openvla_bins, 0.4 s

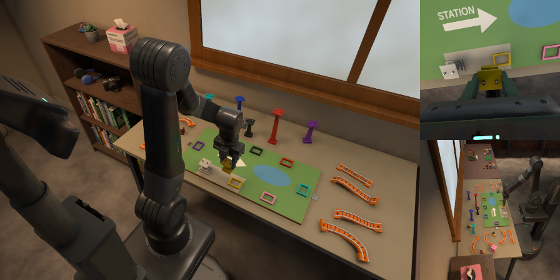R 71 92 1026, 2 72 69, 82 39 -42, 42. Base. Camera 1706, -2 -72 -70

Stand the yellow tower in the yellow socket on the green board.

151 160 143 128 121 121 74 128 128 128
